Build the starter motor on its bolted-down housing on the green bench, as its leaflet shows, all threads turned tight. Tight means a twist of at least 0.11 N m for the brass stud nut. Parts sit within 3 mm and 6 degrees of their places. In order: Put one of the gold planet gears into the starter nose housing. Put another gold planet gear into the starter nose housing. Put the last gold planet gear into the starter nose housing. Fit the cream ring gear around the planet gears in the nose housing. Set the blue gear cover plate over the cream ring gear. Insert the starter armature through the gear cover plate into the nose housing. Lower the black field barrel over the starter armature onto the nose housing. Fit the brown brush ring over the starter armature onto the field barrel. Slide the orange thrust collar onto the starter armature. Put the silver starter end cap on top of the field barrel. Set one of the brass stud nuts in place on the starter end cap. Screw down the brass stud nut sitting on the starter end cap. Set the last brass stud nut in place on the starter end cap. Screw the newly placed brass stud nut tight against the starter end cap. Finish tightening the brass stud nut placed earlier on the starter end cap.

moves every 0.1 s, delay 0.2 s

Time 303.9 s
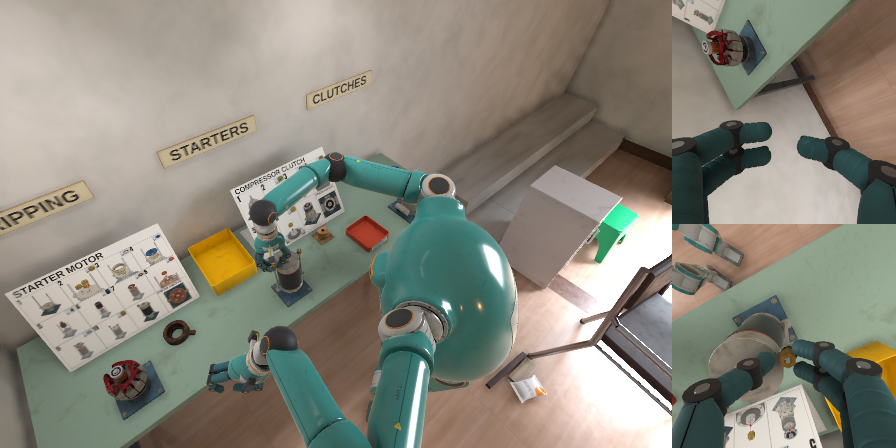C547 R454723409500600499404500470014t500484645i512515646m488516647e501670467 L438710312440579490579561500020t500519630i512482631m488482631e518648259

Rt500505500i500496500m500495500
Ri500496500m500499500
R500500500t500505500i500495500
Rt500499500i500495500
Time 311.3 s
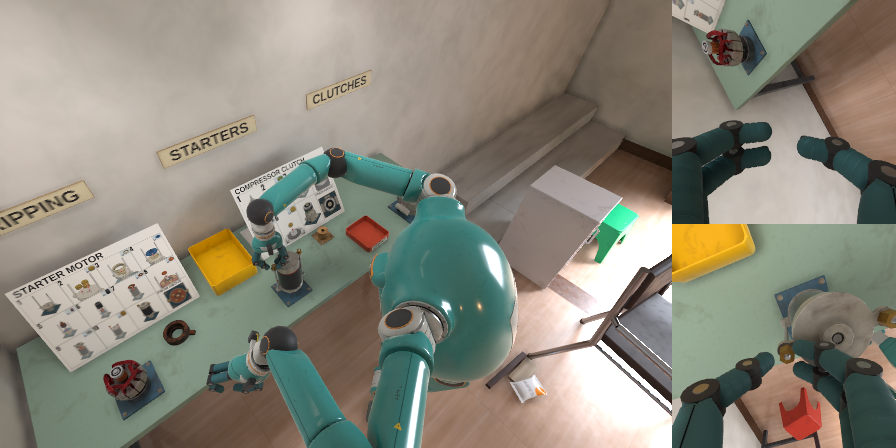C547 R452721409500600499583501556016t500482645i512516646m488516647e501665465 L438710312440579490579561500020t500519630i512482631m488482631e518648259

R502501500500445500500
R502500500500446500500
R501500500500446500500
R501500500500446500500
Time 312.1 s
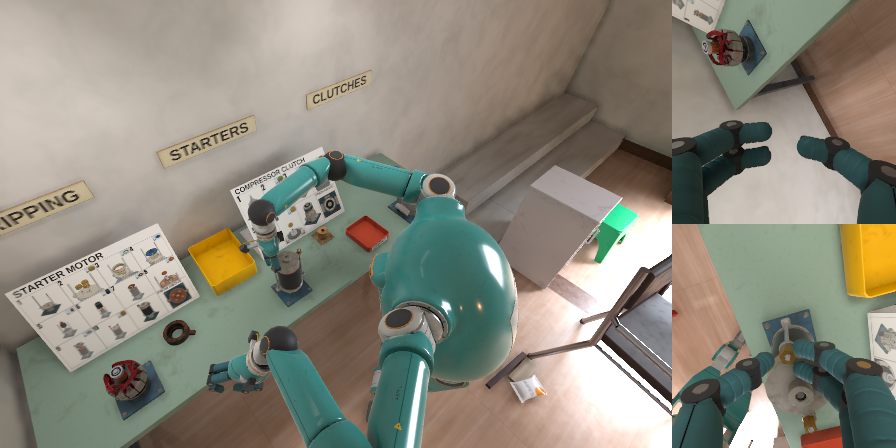C547 R453721408500600499437501578016t500482645i512516646m488516647e501668466 L438710312440579490579561500020t500519630i512482631m488482631e518648259

R500500501500446500500
R500500502500448500500
R500502501500461500500
R500504501500476500500
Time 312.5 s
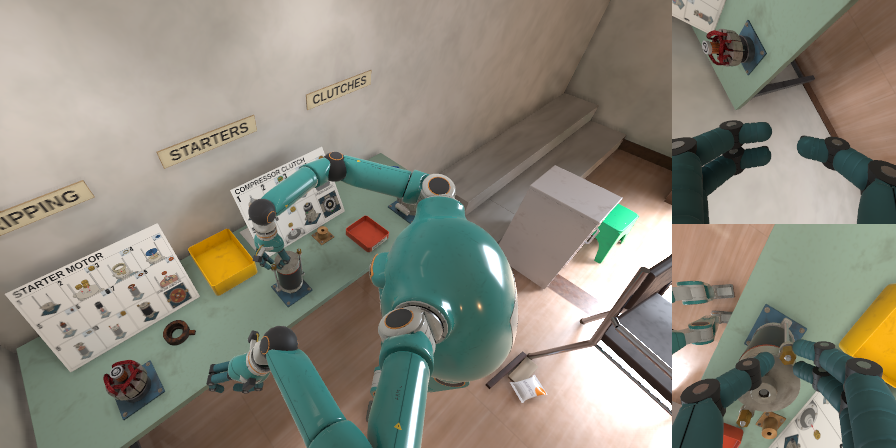C547 R453721409500600499400500507016t500482645i512516646m488516647e501669466 L438710312440579490579561500020t500519630i512482631m488482631e518648259

R500503500500488500500
hold
hold
R500501500500497500500
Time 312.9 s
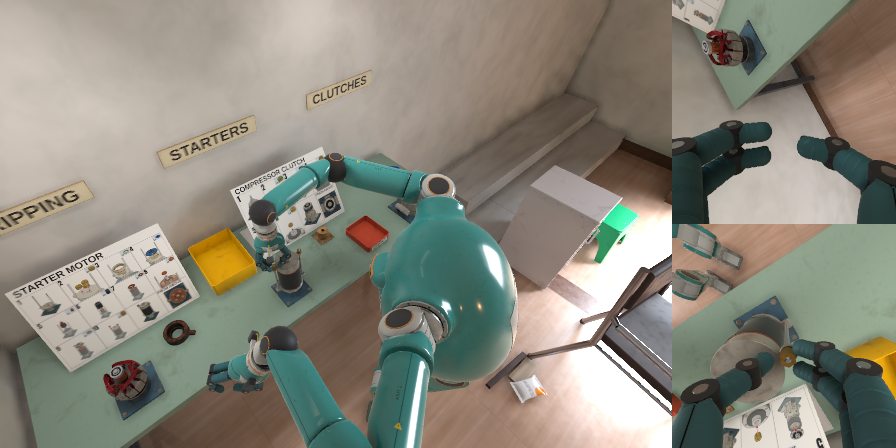C547 R453723409500600499403500475016t500482645i512516646m488516647e501670467 L438710312440579490580561500020t500519630i512482631m488482631e518648259

R500501500499495501500t500503500i500496500m500495499
Rt500504500
R500500500500499500500i500495500m500495500
Rt500504500i500495500m500495500
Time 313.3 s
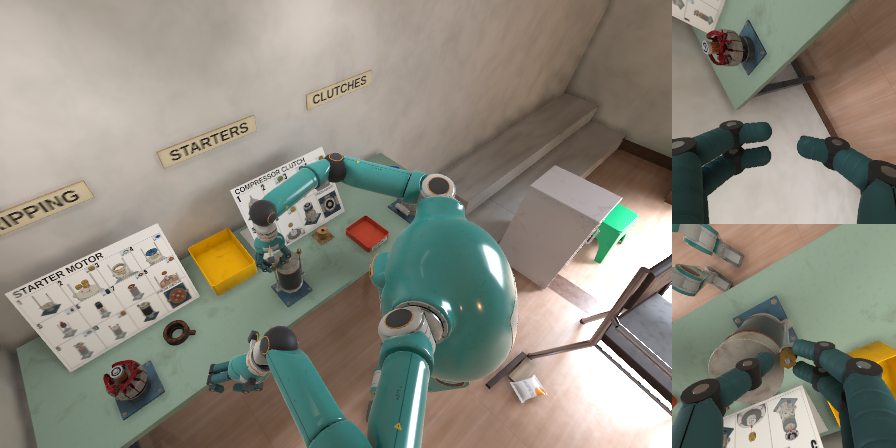C547 R453723409500600499404499470013t500484645i512515647m488514647e501670467 L438710312440579490580561500020t500519630i512482631m488482631e518648259

Rt500504500i500495500m500495500
Rt500504501i500499500m500494500
Rt500499501i500501500m500494500
Rt500505498i500495498m500494498
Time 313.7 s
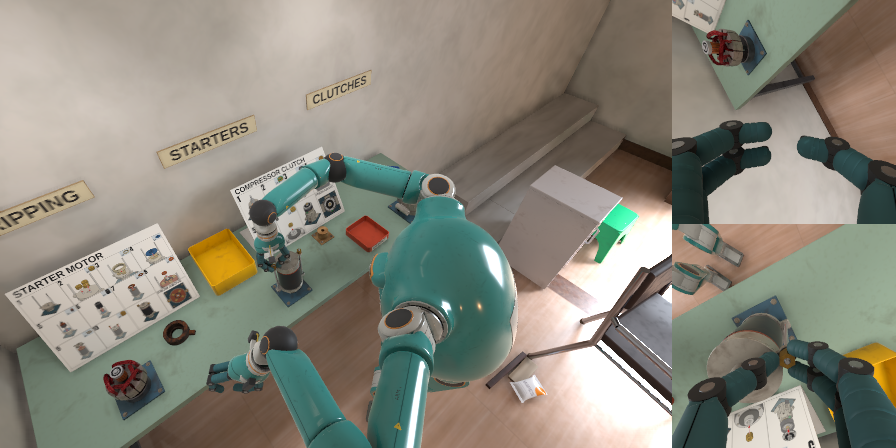C547 R453723409500600499405499470005t500488645i512510647m488510647e501670467 L438710312440579490580561500020t500519630i512482631m488482631e518648259

Rt500511494i500489496m500490495
Rt500517491i500485493m500486492
Ri500487494
Rt500511496i500491497m500490496
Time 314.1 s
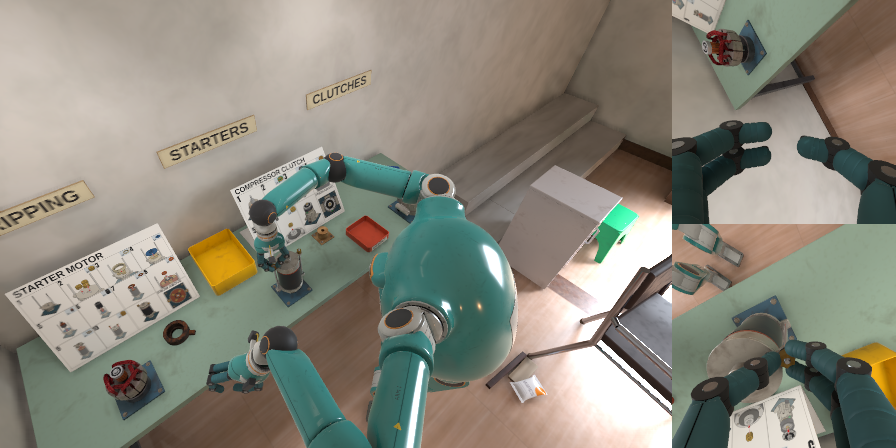C547 R453723409500600499405499470001t500490645i512508646m488508647e501670467 L438710312440579490580561500020t500519630i512482631m488482631e518648259

Ri500492497
Rt500511495i500491497m500489496
R500500500500504500500i500491497
R500500499500522500500m500489495
R501500499500542500500e500494499
R500500498500551500500
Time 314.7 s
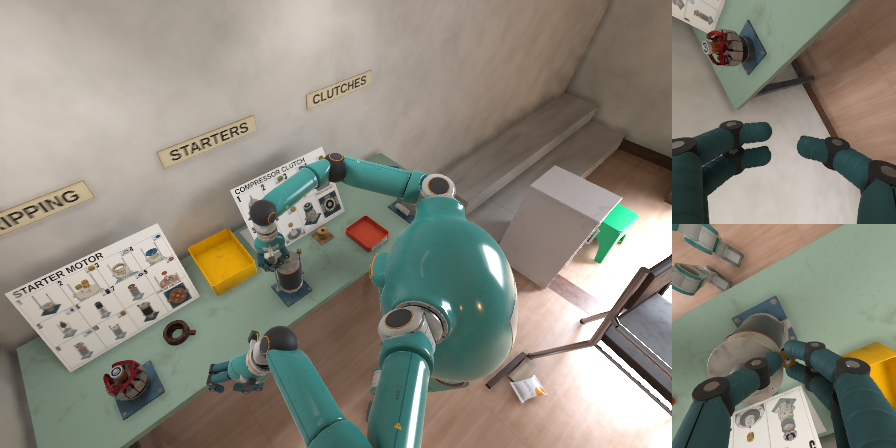C547 R453723409500600499403499477001t500490645i512508647m488509647e501670467 L438710312440579490579561500020t500519630i512482631m488482631e518648259

R500500498500553499500t500512494i500490496m500488495
R500500498500554499500t500514493i500489495m500487494
R500500499500554500500t500516492i500488494m500486493
R500500499500553500500t500515492
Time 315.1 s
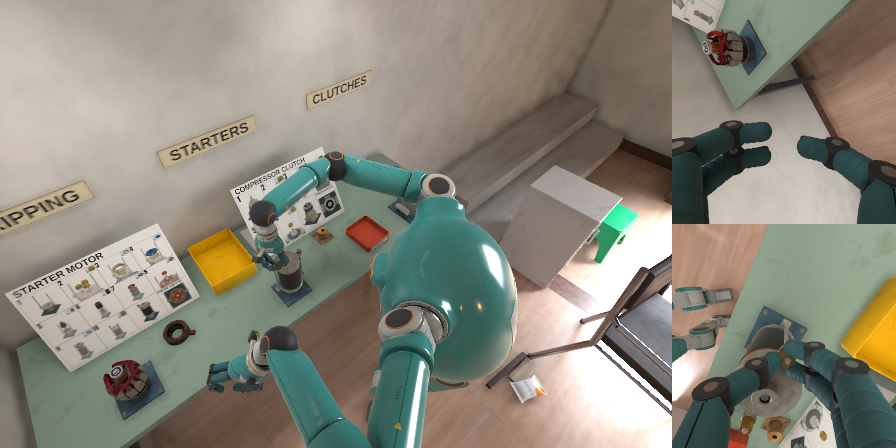C547 R453723408500600499414501550001t500490645i512508647m488508647e501668466 L438710312440579490579561500020t500519630i512482631m488482631e518648259

R499499499500553500500
R499499499500553500500
R499499500500553500500
R499499500500553500500
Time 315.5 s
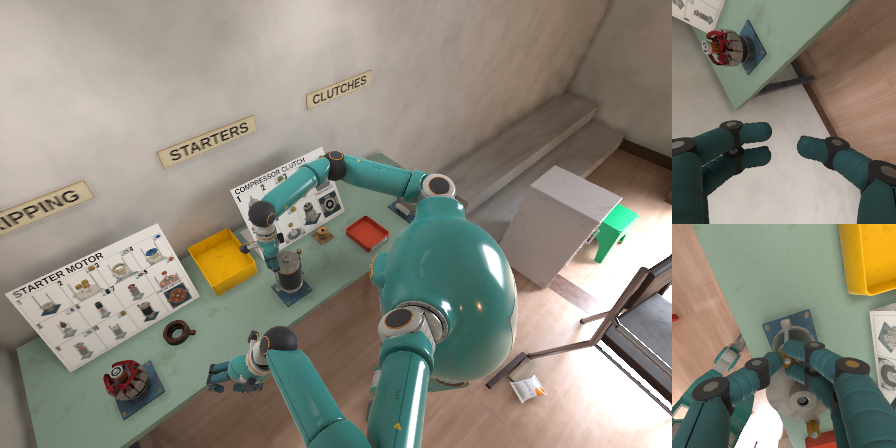C547 R453723408500600499477501597001t500490645i512508646m488508647e501667466 L438710312440579490580561500020t500519630i512482631m488482631e518648259

R499499500500554500500
R499499500500554500500
R500499501500553500500
R500499501500553500500
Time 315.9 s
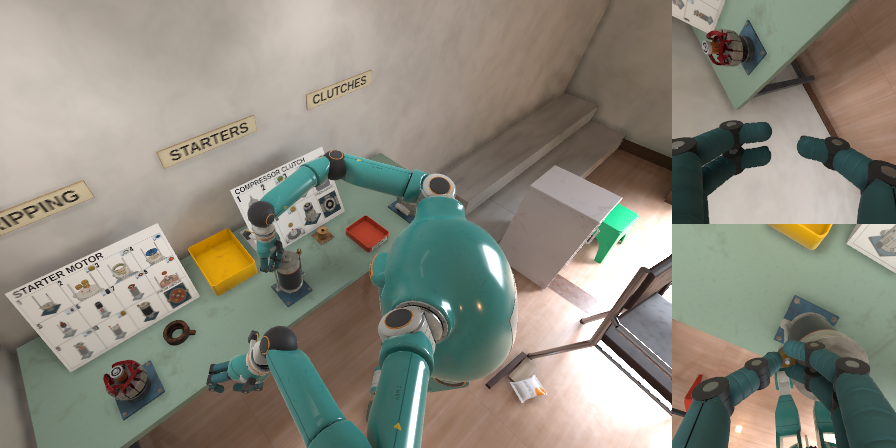C547 R452723408500600499555501584001t500490645i512508646m488508647e501666465 L438710312440579490580561500020t500519630i512482631m488482631e518648259

R500499501500553500500
R500499501499553500500e501492500
R500499501499553500500
R501499501500554500500
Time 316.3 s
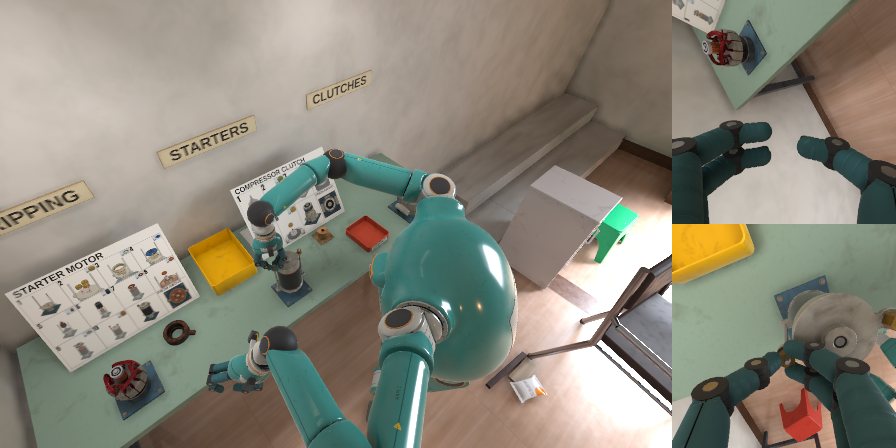C547 R452723409500600499598500519001t500490645i512508646m488508646e501664465 L438710312440579490579561500020t500519630i512482631m488482631e518648259

R501499501500554500500
R501499500500553500500
R501499500500553499500
R501498500500553499500
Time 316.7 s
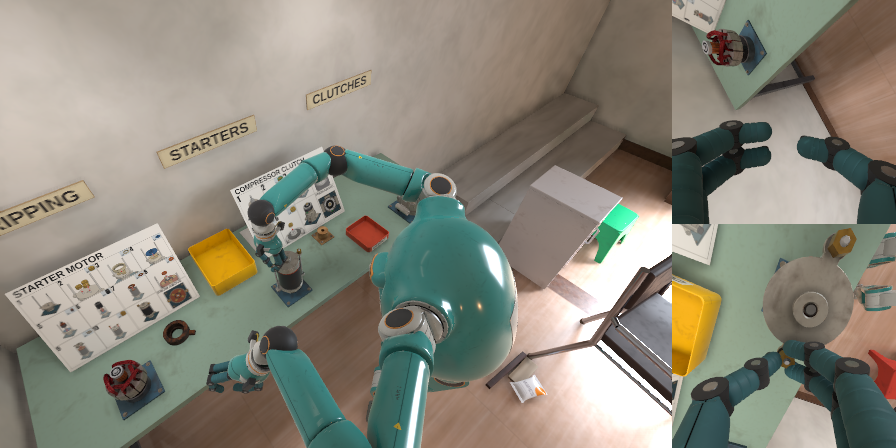C547 R452723409500600499581500442001t500490645i512507646m488508646e502662466 L438710312440579490580561500020t500519630i512482631m488482631e518648259

R502498500500553500500
R502498500500553500500
R502498500500550500500
R501498499500531500500
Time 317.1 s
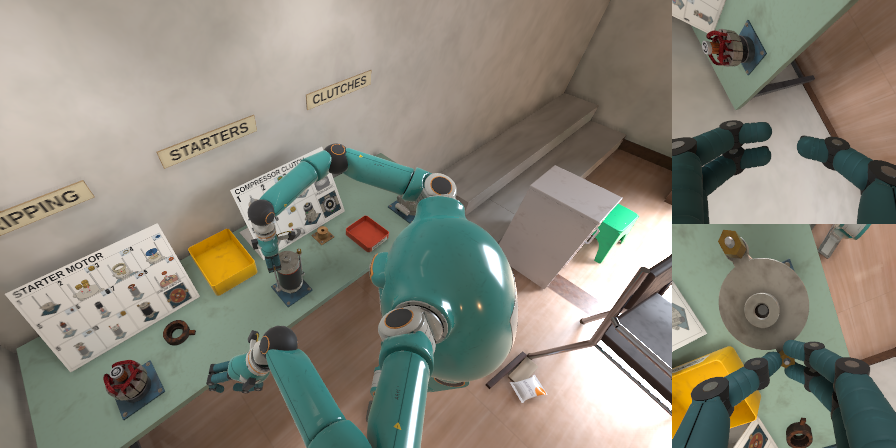C547 R453723410500600499505499400001t500490645i512507646m488508646e502659466 L438710312440579490580561500020t500519630i512482631m488482631e518648259

R501498499500511500500
hold
hold
Rt500512494i500492497m500490496
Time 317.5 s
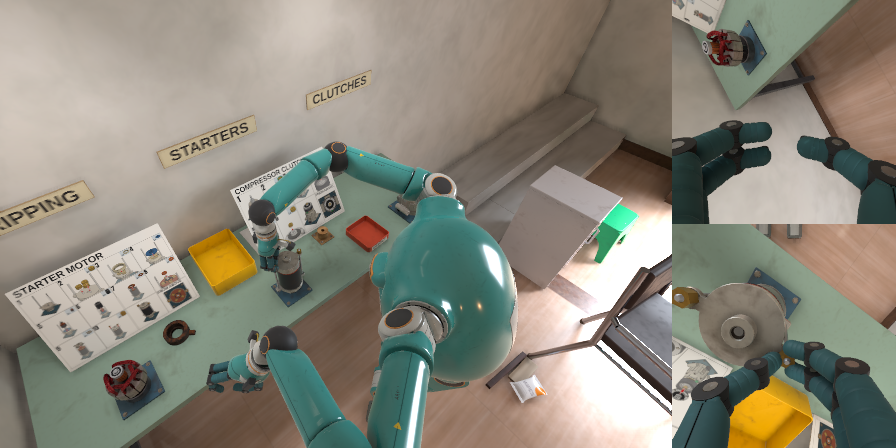C547 R453723410500600499476499403001t500490645i512507646m488508646e503658465 L438710312440579490580561500020t500519630i512482631m488482631e518648259

Rt500504498i500497499m500497499
Rt500499500i500501500m500501500
Rt500498500i500502500m500502500
Rt500497500i500503500m500503500
Rt500497500i500504500m500504500
Rt500496500i500506500m500506499
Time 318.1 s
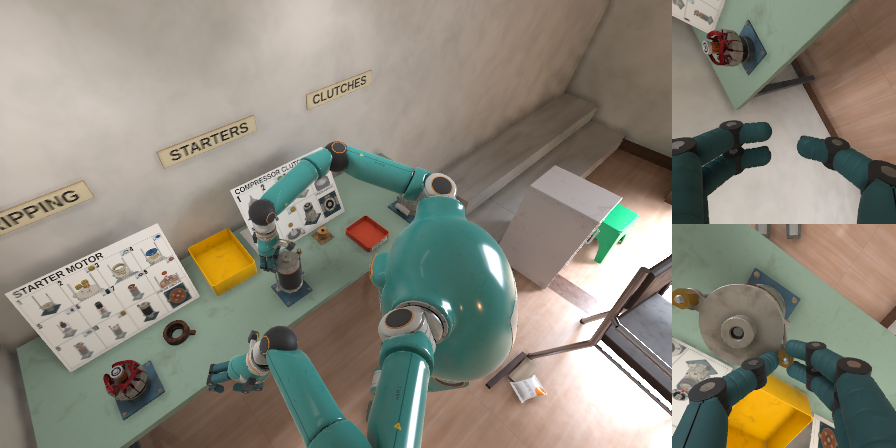C547 R453723409500600499477499403007t500486645i512510646m488511647e503658465 L438710312440579490579561500020t500519630i512482631m488482631e518648259

Rm500506499
Rt500499500m500504500
Rm500501500
hold
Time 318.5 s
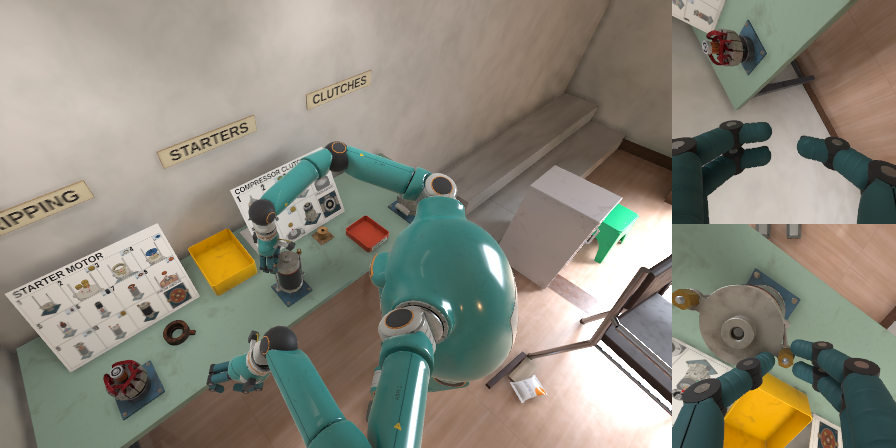C547 R453723409500600499477499403016t500483645i512516646m488517646e503658465 L438710312440579490580561500020t500519630i512482631m488482631e518648259

hold
R499499501500499500500
R499498501500492500500
R500496500500483500500
R499497500500468500500
R499499500500454501500
